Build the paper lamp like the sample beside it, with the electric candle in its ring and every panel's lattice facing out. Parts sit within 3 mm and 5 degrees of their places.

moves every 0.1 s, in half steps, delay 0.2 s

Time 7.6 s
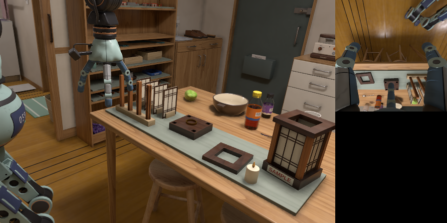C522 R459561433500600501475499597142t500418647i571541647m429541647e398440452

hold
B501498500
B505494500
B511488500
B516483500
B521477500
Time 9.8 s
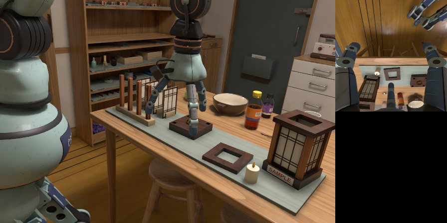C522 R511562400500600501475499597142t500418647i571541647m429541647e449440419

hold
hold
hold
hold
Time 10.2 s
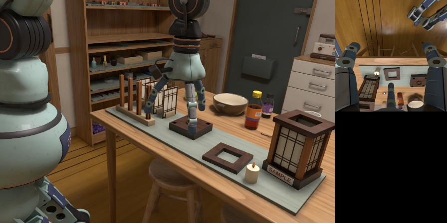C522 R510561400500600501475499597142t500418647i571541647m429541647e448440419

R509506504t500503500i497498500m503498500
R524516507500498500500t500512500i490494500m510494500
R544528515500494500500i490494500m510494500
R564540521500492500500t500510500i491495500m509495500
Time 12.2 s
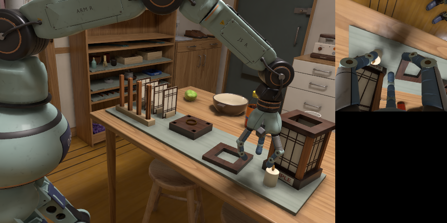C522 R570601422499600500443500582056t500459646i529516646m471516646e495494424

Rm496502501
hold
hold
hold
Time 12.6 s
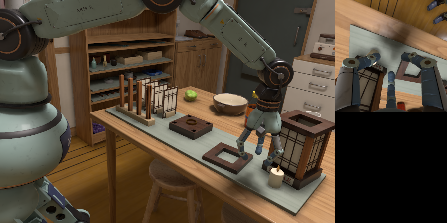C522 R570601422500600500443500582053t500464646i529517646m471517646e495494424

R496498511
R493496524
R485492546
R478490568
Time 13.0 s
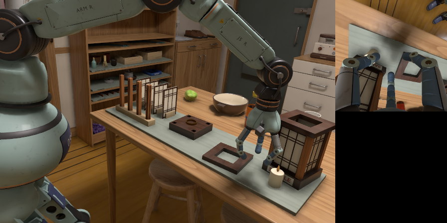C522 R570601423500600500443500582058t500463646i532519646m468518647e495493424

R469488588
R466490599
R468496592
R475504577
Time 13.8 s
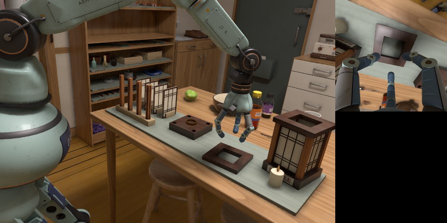C522 R559600453500600499443501582058t500463646i532519646m468518647e490485440

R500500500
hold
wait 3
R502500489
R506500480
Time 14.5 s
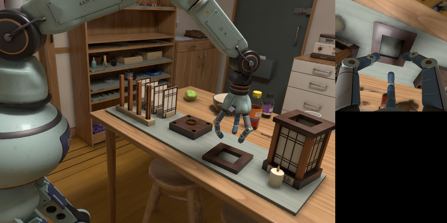C522 R559601454500600500443500582058t500463646i532519646m468518647e490486441

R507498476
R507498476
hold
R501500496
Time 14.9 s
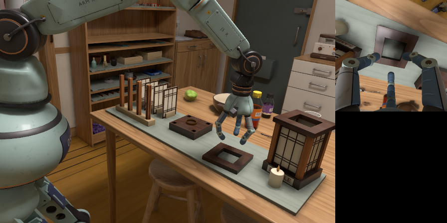C522 R559601452500600500443500582058t500463646i532519646m468518647e491486439

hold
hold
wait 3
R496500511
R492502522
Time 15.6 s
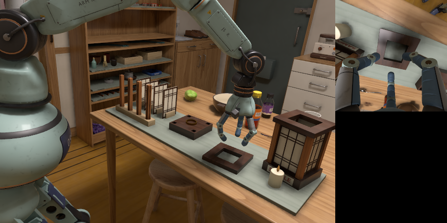C522 R560600449500600500443500582058t500463646i532519646m468518647e491486438

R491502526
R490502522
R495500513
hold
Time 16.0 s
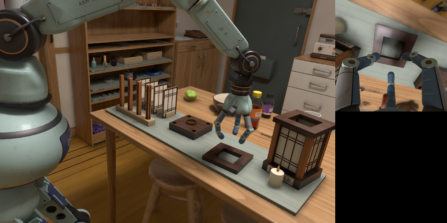C522 R559601453500600500443500582058t500463646i532519646m468518647e490486440

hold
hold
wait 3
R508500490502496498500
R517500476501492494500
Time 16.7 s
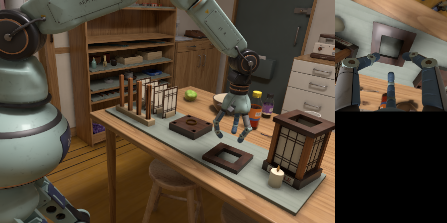C522 R558601454500600500443500582058t500463646i532519646m468518647e490485441

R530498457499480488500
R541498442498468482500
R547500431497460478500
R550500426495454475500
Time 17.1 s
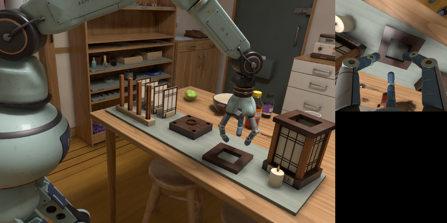C522 R563601448506600500434504575058t500463646i532519646m468518647e491485438

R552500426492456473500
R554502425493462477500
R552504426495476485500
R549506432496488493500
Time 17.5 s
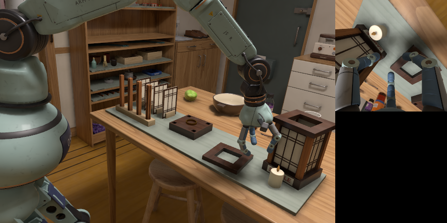C522 R574600434522597501418518554058t500463646i532519646m468518647e492485430

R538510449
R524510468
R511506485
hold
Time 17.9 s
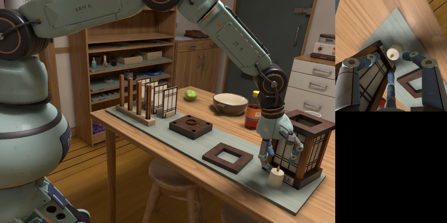C522 R585602419529596502413525543058t500463646i532519646m468518647e495492422

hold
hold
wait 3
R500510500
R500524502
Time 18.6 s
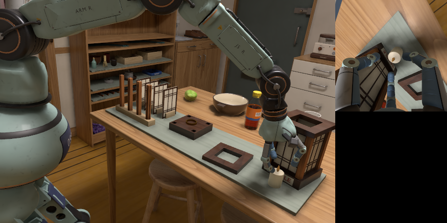C522 R586603418529596502413525543058t500463646i532519646m468518647e495494421

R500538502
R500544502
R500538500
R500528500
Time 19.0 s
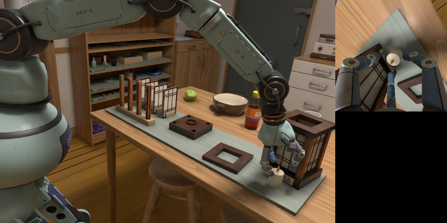C522 R586608419529596502413525543058t500463646i532519646m468518647e496498421

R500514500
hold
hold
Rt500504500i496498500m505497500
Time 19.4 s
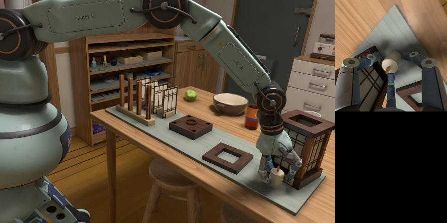C522 R586614419529596502413525543058t500463646i532519646m468518647e497502421

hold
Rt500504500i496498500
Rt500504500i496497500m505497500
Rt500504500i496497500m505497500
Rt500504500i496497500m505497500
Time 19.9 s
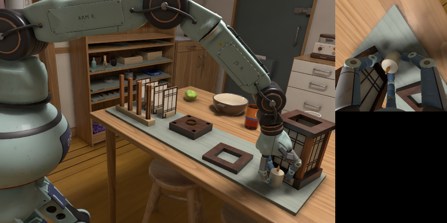C522 R586614419529596502413526543050t500467646i529517646m472516647e497502421

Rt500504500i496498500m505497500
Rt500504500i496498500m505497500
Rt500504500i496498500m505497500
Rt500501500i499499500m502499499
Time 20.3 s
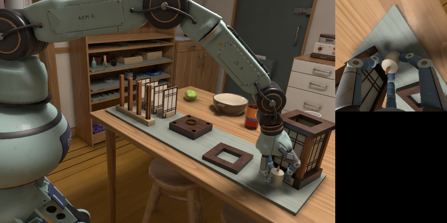C522 R586614419529596502413526543039t500472646i524514646m478513647e497502421

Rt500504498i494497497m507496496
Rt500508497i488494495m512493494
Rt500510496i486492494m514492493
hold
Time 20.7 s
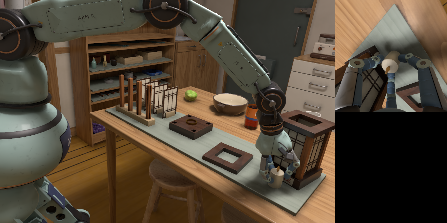C522 R586614419529596502413525543035t500473646i523513646m479512646e497502421

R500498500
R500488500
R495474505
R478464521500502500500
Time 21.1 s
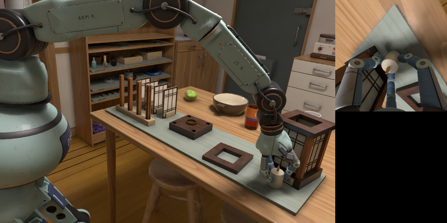C522 R586613419529596502413525543034t500474646i522512646m480511646e497502421

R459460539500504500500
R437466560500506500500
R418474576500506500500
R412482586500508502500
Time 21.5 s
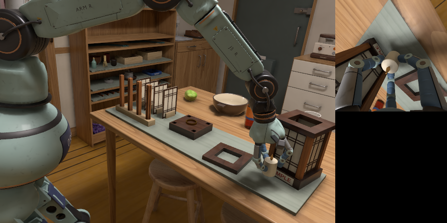C522 R579606424530596501414526545034t500474646i522512646m480511646e495492424

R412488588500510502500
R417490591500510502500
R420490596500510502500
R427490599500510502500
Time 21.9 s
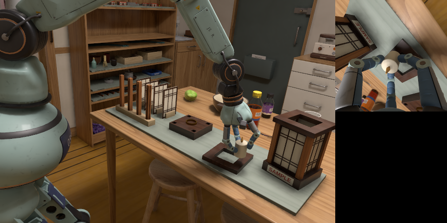C522 R560602442530596499418526550034t500474646i522512646m480511646e487477434

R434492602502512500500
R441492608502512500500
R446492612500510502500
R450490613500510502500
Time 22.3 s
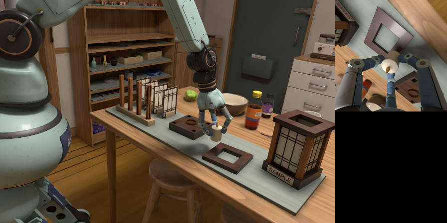C522 R544600464530595497422526557034t500474646i522512646m480511646e480469447

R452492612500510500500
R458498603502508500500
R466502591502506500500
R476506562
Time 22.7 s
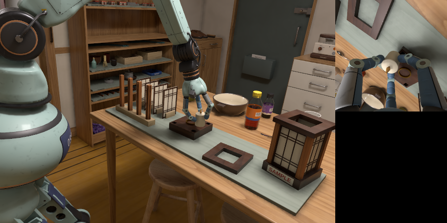C522 R533598488529596495426526562034t500474646i522512646m480511646e473468460

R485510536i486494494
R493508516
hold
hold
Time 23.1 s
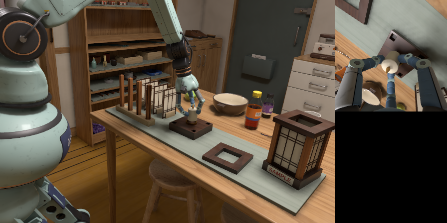C522 R528600500529596494427526564034t500474646i522513646m480511646e470471469

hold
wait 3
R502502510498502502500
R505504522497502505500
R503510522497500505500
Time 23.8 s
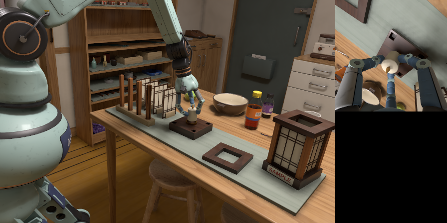C522 R528600500529596495427525564034t500474646i522513646m480511646e470471469

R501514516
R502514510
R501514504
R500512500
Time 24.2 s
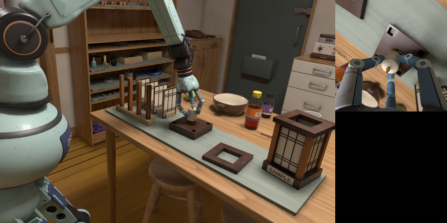C522 R529601504526596493427525564034t500474646i522513646m480511646e471474472

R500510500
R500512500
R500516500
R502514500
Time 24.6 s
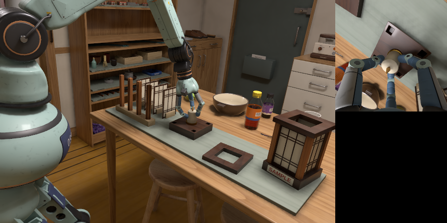C522 R529604505526596493427525564034t500474646i522513646m480511646e472476472

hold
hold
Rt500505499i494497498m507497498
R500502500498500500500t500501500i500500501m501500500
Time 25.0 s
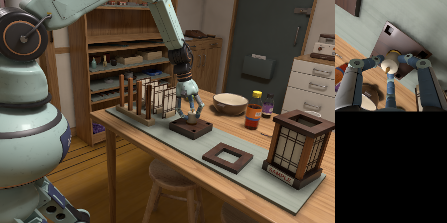C522 R529606505526596493427524564033t500474646i522512646m480510646e472477473

Rt500498500i502501500m498501500
Rt500496500i503502500m497502500
Rt500493500i506504500m492505500
Rt500493500i506504500m492506500
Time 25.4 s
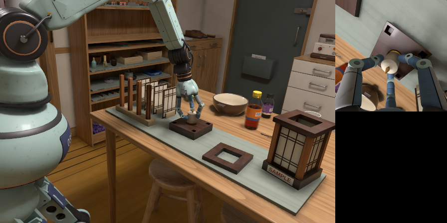C522 R529606505526596492427525563037t500472646i523513646m478511646e472478473

Rt500497500m494504500
R500500500i502501500m498502500
R500494500
R500482500
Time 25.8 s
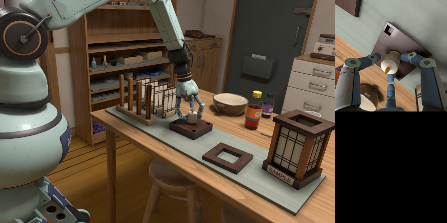C522 R529606505526596492427525563052t500466646i529517646m470516646e472478473

R500464500
R500446500
R494434501500500502500
R480434504501502504500
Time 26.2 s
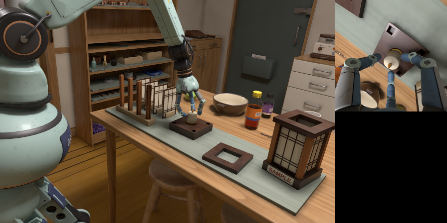C522 R529602505526596492427525563052t500466646i529517646m471517646e471475472

R459436509504504507500
R434436516504506511500
R414438518505506515500
R405444522506506519500
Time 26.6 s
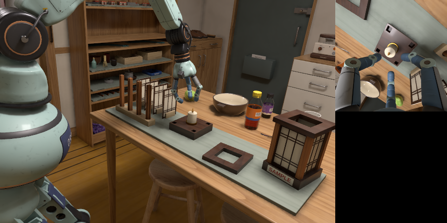C522 R522586506522597494427521565052t500466646i529517646m471517646e465465468

R403450523506508519500
R401454523506508519500
R405462522506506517500
R412476520503506516500
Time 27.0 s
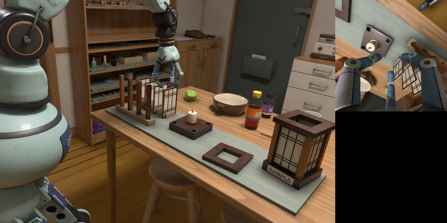C522 R502574511510599497429509570052t500466646i529517646m471517646e454454465

R432492516502504512500
R461508510
R482512504501500504500
R496508501
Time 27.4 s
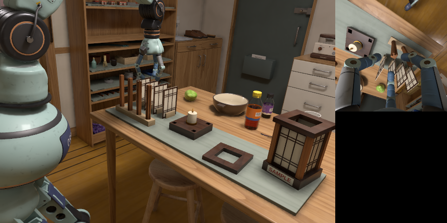C522 R486570514502600500431501572052t500466646i529517646m471517646e446448463

hold
hold
hold
hold
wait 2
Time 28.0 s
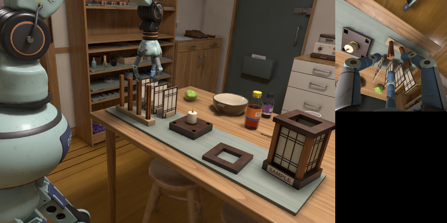C522 R483571515500600500431500572052t500466646i529517646m471517646e446448464

R500508500t500504500i496498500m504498500
R498516500
R500520498t500504500m504498500
R500522498500498500500t500504500i497498500m504498500
R500522498t500502499i497498499m503498499
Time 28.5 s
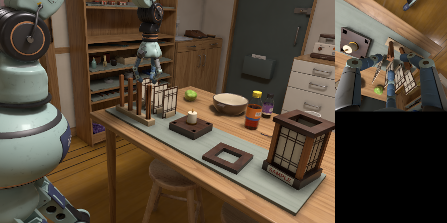C522 R483574515500600500431500572045t500470646i526515646m474515646e447449465

R500522500t500502500i498499500m502499500
R500520500t500502499i497498499m503498499
R500518500t500501501i500500501m500500501
R500510500t500502500i497498500m503498500
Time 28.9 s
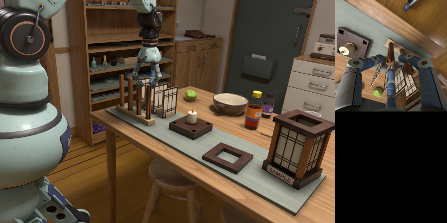C522 R483579515500600500430500571039t500473646i524514646m477513646e449451467

Rt500498501i501501501m499501501
R500500500t500499500
hold
Rt500503501i498498500m503499500
Ri498498501m502499501
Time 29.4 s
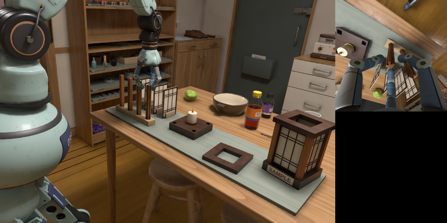C522 R483580515500600500430500571036t500473646i522513646m478513646e450452468

Rm502498501
Rt500503501i497499501m502498501
Rt500504501m502498501
Rt500505500i497499500m503499500
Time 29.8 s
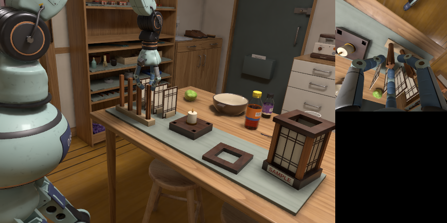C522 R483580514500600500430500571033t500476647i522512647m479512648e450452468

Rt500506499i497499500m503499500
Rt500506499i497498501m504498500
Rt500504499i497498500
Ri497498499m504498499
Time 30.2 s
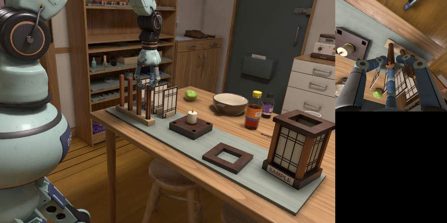C522 R483580514500600500430500571026t500480648i519511648m481511648e450452468

Ri496497499m505497499
Ri496498499
Rm504498499
R500498500i496498499m506497498
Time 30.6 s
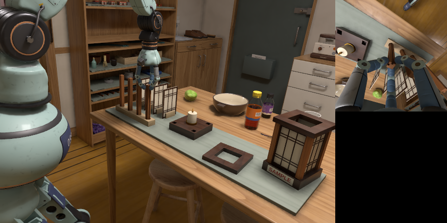C522 R483580514500600500430500571018t500484647i516509648m486508648e450452468

R500486500t500501499i495498498m506497497
R500470500t500502499
R504454501t500503499i494499498
R513444503i493499497m506498497
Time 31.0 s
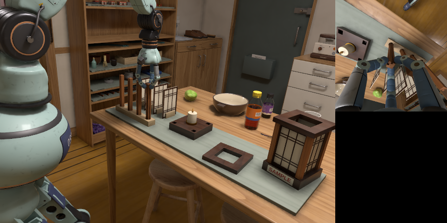C522 R483579515500600500430500572016t500484647i515508648m487507648e449452467

R541450512500498500500t500504499i492500497m506499497
R572462522500496500500
R600480530498496500500
R615494533498496500500
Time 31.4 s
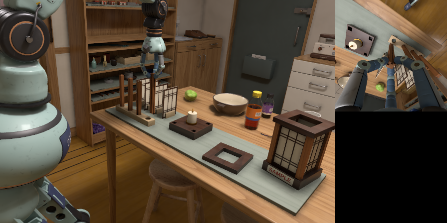C522 R489568516500600500429500571016t500485647i514509647m486507647e447448463

R613504531500494500500
R600510528
R569514518502498498500
R541516512
